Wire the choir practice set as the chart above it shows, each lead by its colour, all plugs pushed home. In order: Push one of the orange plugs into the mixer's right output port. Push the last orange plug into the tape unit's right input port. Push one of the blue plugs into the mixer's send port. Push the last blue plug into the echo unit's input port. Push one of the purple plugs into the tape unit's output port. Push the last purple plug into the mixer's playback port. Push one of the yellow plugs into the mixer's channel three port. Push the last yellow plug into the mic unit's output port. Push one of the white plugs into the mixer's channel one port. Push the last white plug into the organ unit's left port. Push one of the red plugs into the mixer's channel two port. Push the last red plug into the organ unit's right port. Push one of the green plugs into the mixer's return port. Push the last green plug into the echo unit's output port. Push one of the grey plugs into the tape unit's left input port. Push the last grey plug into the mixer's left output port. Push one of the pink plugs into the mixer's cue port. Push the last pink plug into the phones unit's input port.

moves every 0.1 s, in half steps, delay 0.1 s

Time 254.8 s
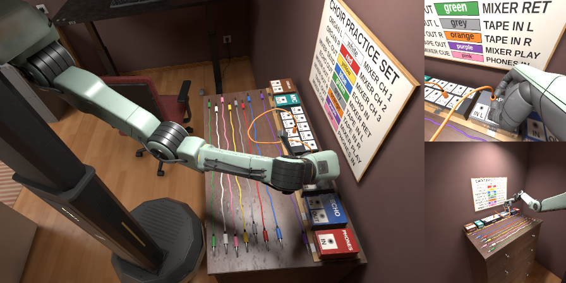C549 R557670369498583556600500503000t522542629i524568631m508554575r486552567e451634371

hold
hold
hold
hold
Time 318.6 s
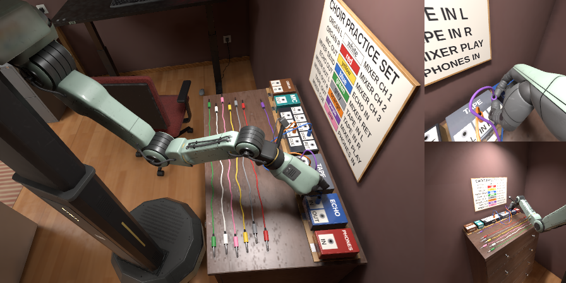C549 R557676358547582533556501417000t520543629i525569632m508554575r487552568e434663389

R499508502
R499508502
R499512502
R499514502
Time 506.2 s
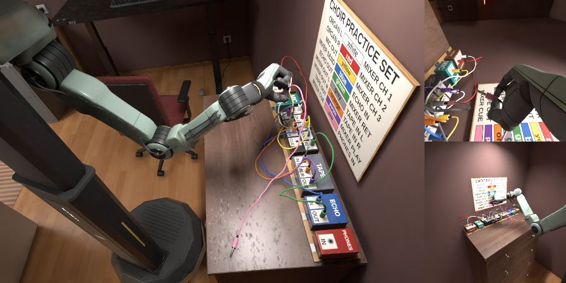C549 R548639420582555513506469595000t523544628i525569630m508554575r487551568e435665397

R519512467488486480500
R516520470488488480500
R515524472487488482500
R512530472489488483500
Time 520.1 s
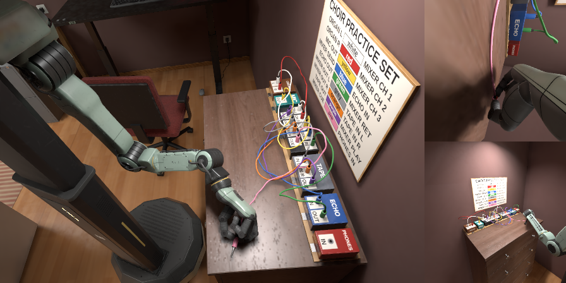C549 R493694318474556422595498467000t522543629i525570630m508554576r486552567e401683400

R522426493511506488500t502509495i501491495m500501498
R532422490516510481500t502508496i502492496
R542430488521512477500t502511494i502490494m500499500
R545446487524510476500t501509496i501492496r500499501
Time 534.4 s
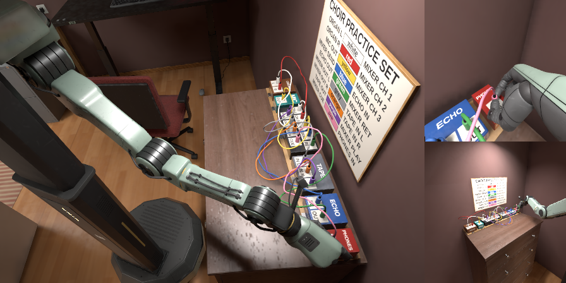C549 R558682312548583529552500415000t522542628i525569631m508554576r487551567e440646366

R502504505
R503498504t500498500i500501500
R501496503t500498500i500501500
R499492502t500494501i500505500m500500501r500500501
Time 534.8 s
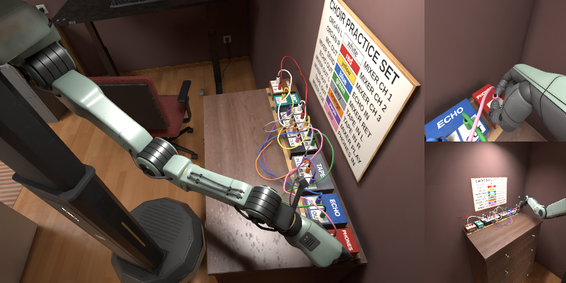C549 R559682313547583530552501415003t522541628i525572631m508554576r487551567e440646366

R498490499t500492501i499509499m500499506r500498506
R496486498t500492502i498510499m500500507r500497508
R496478495t500496500i498505500m500500507r500497508
R496466495i499501500m500500507r500499506
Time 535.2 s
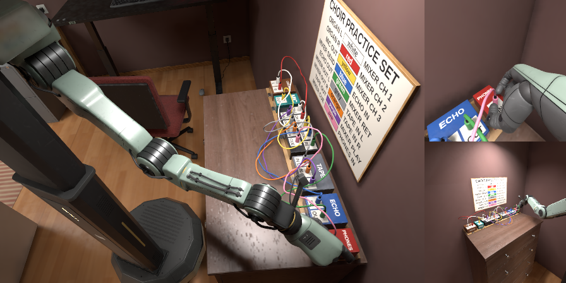C549 R558680313547583529552500415016t522532629i523582630m508553582r487549574e440646366

R493456496m500499506r500500504
R488452494i500499500
R482452491r500500501
R473446486r500500501
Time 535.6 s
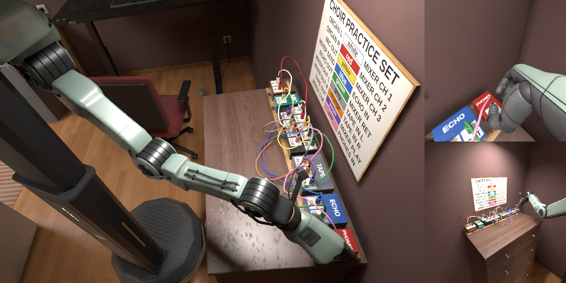C549 R556670311547583529552500415016t522532629i523581630m508552589r487548579e440645365

R460442481
R441448478
R427458476
R421464475
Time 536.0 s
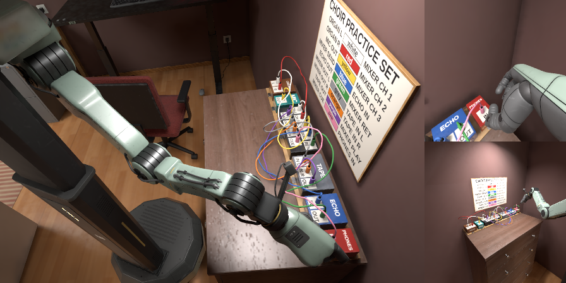C549 R546658307548583529552500414016t522532629i523581630m508552589r487548580e437647362

R421466475
R432474478
R447480484
R472490492
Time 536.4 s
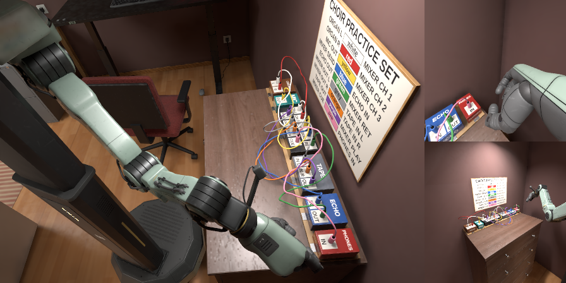C549 R530651302548583529552500414016t522532629i523581630m508552589r487548580e430651359

R492498498
R500500500
hold
hold
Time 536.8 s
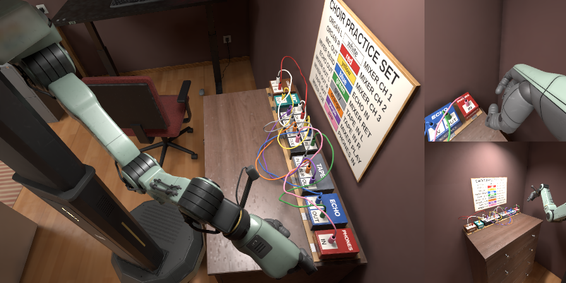C549 R528651301547583529552500415016t522532629i523581630m508552589r487548580e428652358

hold
hold
hold
hold
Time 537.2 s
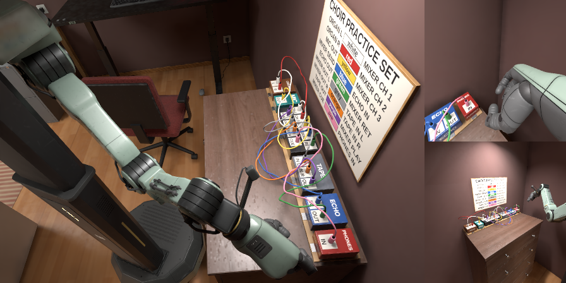C549 R527651301547583529552500415016t522532629i523581630m508552589r487548580e428651358

hold
hold
hold
hold
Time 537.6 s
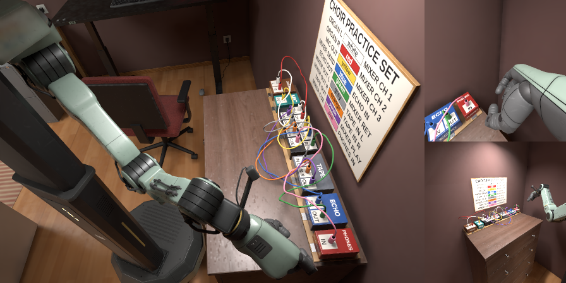C549 R528651301547583529552500415016t522532629i523581630m508552589r487548580e428651358

done
